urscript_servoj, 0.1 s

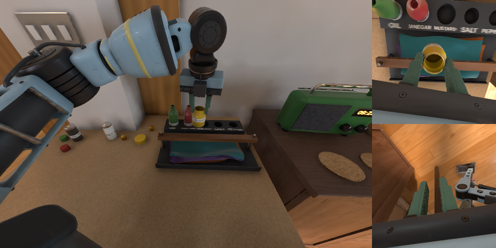R joints 141 111 -82 144 -76 105 -56, 268 -429 62, 1 0 -100, -100 -1 -1, 20. L joints 144 25 -84 86 94 -101 71, 592 122 161, 16 4 -99, 18 -98 -1, 35. Torso joints 222. Base. Head 22 38. Camera 250 32 372, 73 29 -62, 37 -93 0
servoj([2.4528, 1.9326, -1.4284, 2.5136, -1.3335, 1.8276, -0.9711]) # right
rq_move(209) # right
servoj([2.5136, 0.4368, -1.4684, 1.4973, 1.6449, -1.7636, 1.2448]) # left
rq_move(173) # left
set_torso([0.222])
set_base([0.000, 0.000, 0.0000])
set_head([0.3822, 0.6626])

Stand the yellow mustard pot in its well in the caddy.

servoj([2.4504, 1.9343, -1.4332, 2.5144, -1.3377, 1.8234, -0.9725]) # right
servoj([2.5041, 0.3810, -1.5005, 1.3598, 1.6172, -1.7177, 1.1334]) # left
rq_move(187) # left
set_torso([0.223])
set_base([0.000, 0.000, 0.0001])
